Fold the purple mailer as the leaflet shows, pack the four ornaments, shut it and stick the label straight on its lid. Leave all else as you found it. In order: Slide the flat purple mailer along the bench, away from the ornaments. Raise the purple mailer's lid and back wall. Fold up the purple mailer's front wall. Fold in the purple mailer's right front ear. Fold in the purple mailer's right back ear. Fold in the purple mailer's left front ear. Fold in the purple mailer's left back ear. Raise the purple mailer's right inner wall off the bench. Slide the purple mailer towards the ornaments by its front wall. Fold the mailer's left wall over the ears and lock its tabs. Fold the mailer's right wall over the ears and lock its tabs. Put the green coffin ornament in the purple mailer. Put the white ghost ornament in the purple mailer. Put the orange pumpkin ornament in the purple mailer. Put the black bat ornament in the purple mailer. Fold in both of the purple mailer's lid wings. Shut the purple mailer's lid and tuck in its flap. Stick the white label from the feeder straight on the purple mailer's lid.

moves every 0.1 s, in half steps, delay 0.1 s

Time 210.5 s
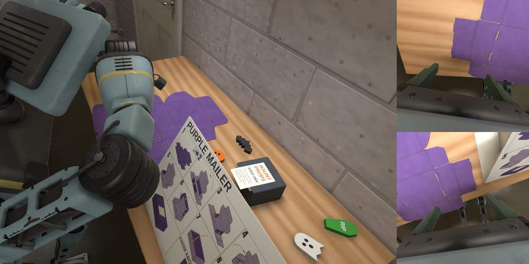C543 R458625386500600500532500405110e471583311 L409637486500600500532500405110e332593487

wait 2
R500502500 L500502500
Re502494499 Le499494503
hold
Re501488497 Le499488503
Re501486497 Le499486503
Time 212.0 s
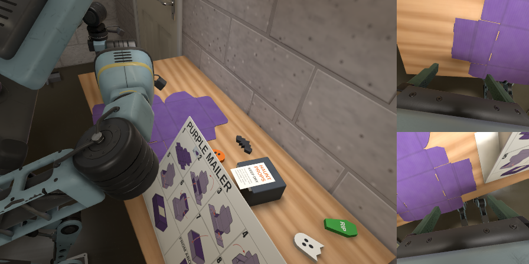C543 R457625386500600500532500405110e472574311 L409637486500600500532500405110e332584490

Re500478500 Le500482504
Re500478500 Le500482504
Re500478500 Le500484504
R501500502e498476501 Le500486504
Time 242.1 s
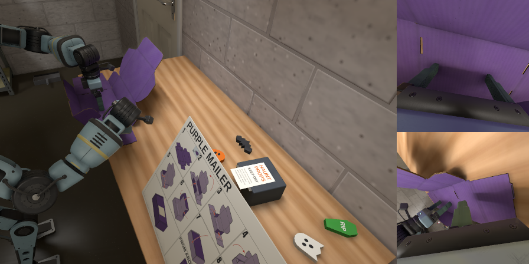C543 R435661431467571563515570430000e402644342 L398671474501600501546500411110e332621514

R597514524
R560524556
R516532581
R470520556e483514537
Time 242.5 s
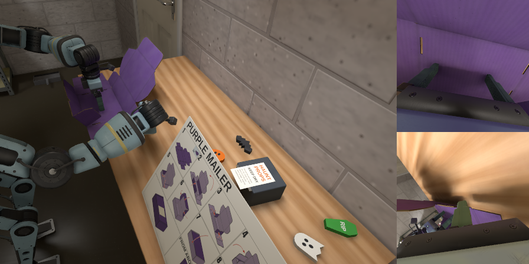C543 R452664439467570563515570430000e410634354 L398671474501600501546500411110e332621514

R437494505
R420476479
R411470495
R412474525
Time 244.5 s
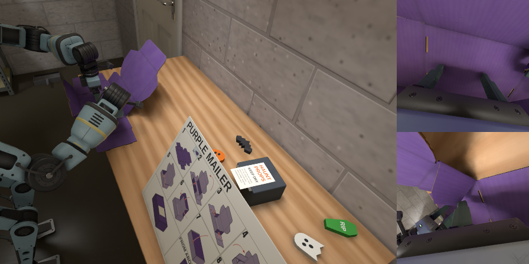C543 R419663455468571563516569430000e399646359 L396667477501600500546500411081e330621515

R475496499465490477540 L447460580468490484460e386486573
R476500518459488471540 L439478589460488481460e360490569
R477500516457488470540 L437482588458488480460
R479502513456488472540 L431490580457490482469
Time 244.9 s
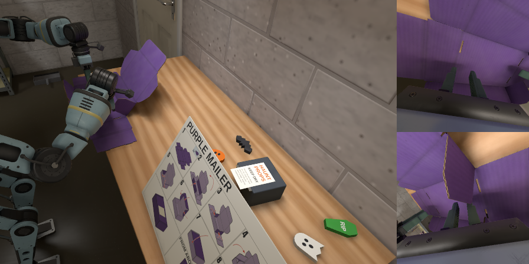C543 R413662454478589541531546417026e402642362 L385659494512597477551474418024e309617529

R479498513456486472540e527436569 L422496570457490482500
R478500515455486474540e529424570 L411510555457488482500
R478504515458488476538e519424571 L402518533459490483500
R479526520474492485500e501454554 L401520500466492487500
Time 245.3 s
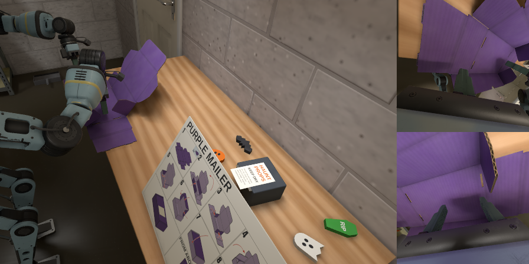C543 R408662457495600508546509411084e407628376 L367659508528582450551443435000e278613535

R481548524e486490531 L411516467473494491500
R489552515e484512512 L457522434484498495500
R495540504e490516501 L501526422
R499524502500500500500 L513520445
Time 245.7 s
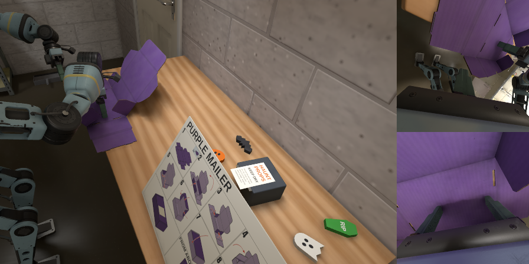C543 R405671461500600500548500412100e406624384 L353663499534571438549430448000e259604533

L507508481499500502500
hold
hold
hold
hold
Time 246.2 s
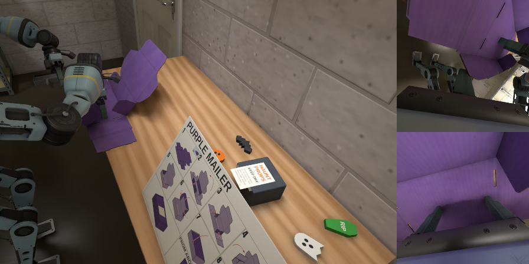C543 R405671461500600500548500412100e406624384 L354665494534571438550431448000e260608533

L502502504
hold
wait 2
L539492520
L576484532
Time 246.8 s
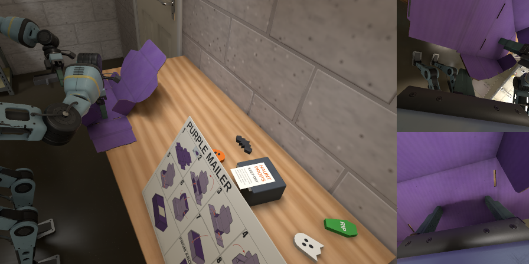C543 R405671461500600500548500412100e406624384 L354665494534571438550431448000e261608533

L594482517
L596484491e585540496
L582490458
L566496434
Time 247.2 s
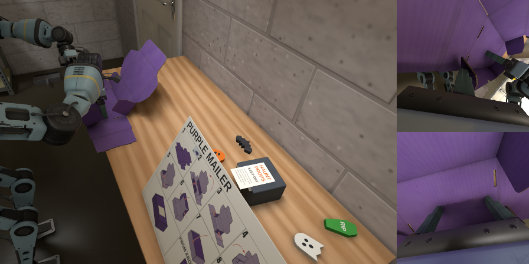C543 R405671461500600500548500412100e406624385 L372662497533571438550431448000e276618533

L547508419
L530516416
L504524429
L483528449
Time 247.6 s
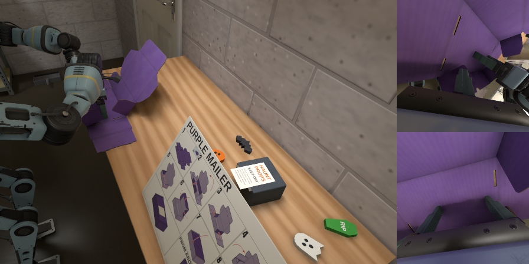C543 R405671461500600500548500412100e406624385 L383662480534571438550431448000e288624529

L485518475
L493504500
L494484550
L493468595
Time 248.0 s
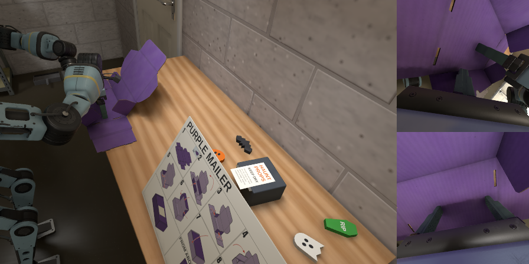C543 R405671461500600500548500412100e406624385 L380666474534571438549431448000e287627528

L505468616
L517478618
L527492617e526484508
L534500617e544488504
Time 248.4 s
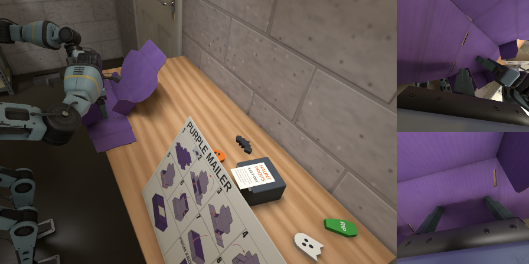C543 R405671461500600500548500412100e406624384 L381660496534571438550431448000e285621531

L540508615500500500500
L545510609
L553512584
L561514558
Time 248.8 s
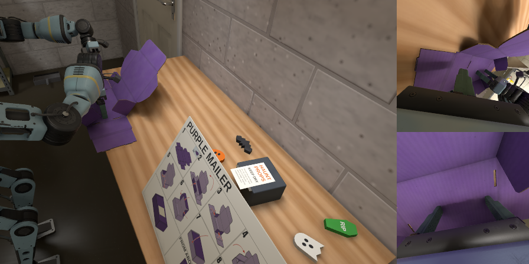C543 R405671461500600500548500412100e406624385 L389660521534570438549430448000e297619531

L565516543
L570524503
L570534459
L529522450
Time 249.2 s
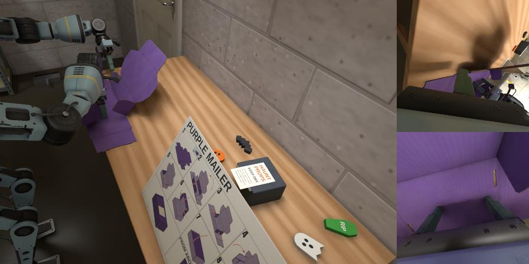C543 R405671461500600500548500412100e406624385 L402663529534570437549430448000e317617525

L477496459e440516520
L445482468
L446478453
L461470431
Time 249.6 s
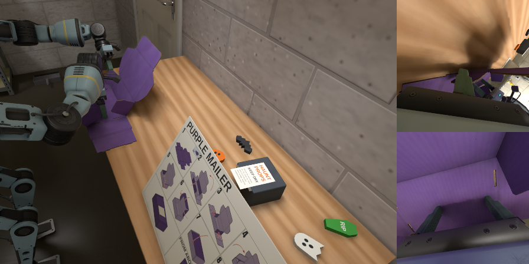C543 R405671461500600500548500412100e406624384 L401664520534571438550431447000e310620527

L486472416
L513484410
L532508417
L539536433
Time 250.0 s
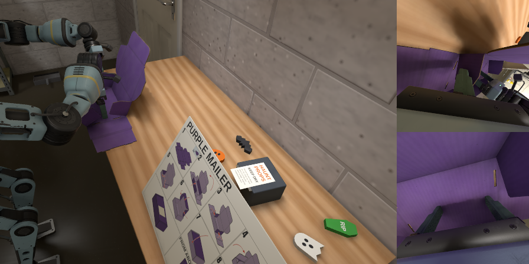C543 R405671461500600500548500412100e406624385 L397659503534571439550431448000e302622529

L548542449
L560528463e558508471
L554510478
L527504493
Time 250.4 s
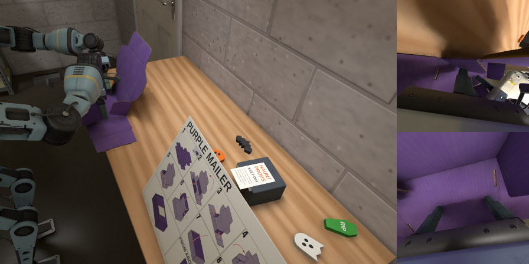C543 R405671461500600500548500412100e406624385 L407665490534571438550431448000e312626523

hold
L502502501
hold
hold
L475498507
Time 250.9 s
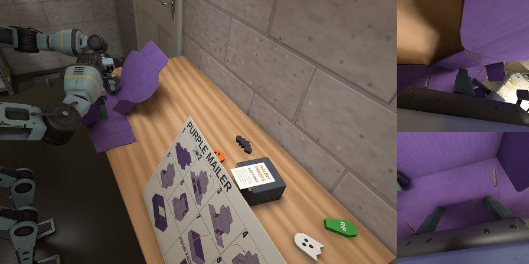C543 R405671461500600500548500412100e406624385 L411665489534571438550431448000e315626522

L450496510
L439498513
R500506500500500500460 L441494514
R498464503500500500460 L439484534
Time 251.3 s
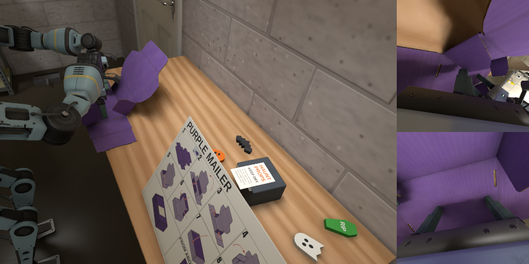C543 R405671461500600500548500412100e406624384 L402664491534571438549431448000e306626525

R497414505500500500460e526446511 L441472554500498504500
R497382501500498500460e545406505 L457464547507484520500
R505388484502500501460e552394486 L474460524513468538500
R519420451518504506460e559434426 L490458510516462544500
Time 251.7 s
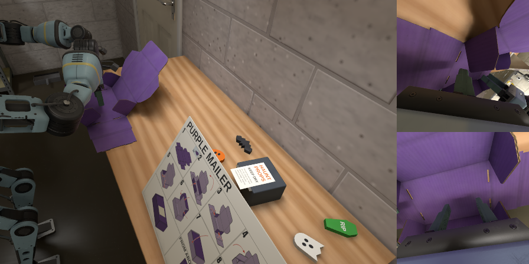C543 R405656462500600500548500412053e411613386 L390659500533574441557435449000e295621531

R531458419532508509462 L495458504517460542500
R537488397540512511500 L499458497520458542500
R536500389544512512500 L502454497522454538540
R535520388546510513500 L505468496515452534540
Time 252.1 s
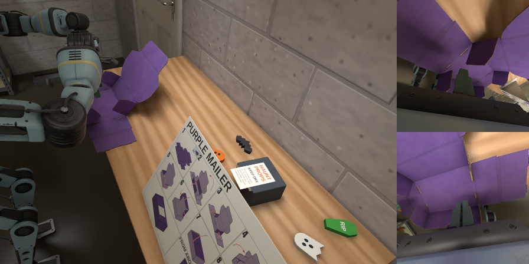C543 R410644446496598520543520412000e422608361 L389650501522590461586464464000e301612533

R528538392545510514500 L507488495505452531540
R522552395545510514500 L509498496499452530540e537488492
R520558398543510513500 L511498497500454528540
R518560402542508515500 L512498495502454524540
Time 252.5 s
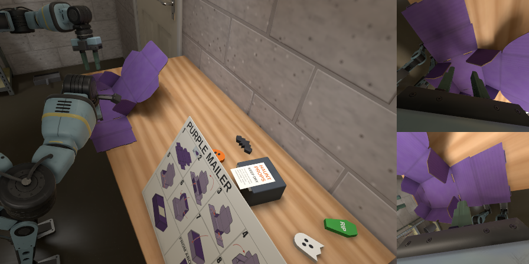C543 R416651422490584553532553422000e415617318 L390645500511596473599488497046e310608532

R516560405541508517500 L510500494503456523540
R515548423534508513500 L508500498502464520535
R512534447523506509500 L505500499502474513500
R508524463517502507500 L504500500502482508500
